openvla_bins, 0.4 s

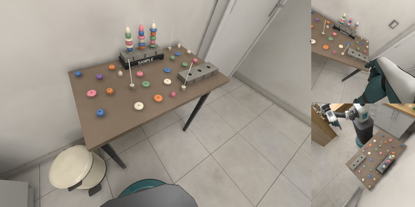R 338 -83 189, -7 61 79, -25 -77 58, 72, tips 15 -12 123, 16 105 124, 6 44 74, -10 40 66, -21 39 60. Base. Head -14 37. Camera 410, 6 -62 -79

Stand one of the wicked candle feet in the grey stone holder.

124 109 164 130 121 126 191 128 128 128 128 128 128 128 128 128 128 128 128 128 128 128 128 128 128 128 128
